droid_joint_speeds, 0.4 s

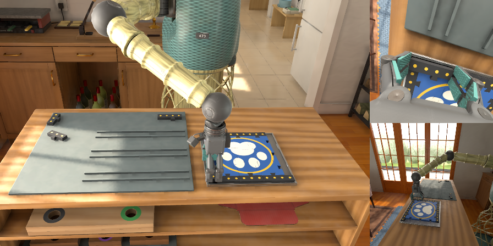R joints 97 15 64 76 -76 -69 -39, 851 35 30, -1 1 -100, -100 -9 1, 95. Torso joints 682. Base. Camera 1680 -42 725, -85 -1 -53, -3 100 2

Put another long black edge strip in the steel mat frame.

[0.00, 0.00, 0.00, 0.00, 0.00, 0.00, 0.00, 0.04, 0.000, 0.000, 0.000, 0.000]
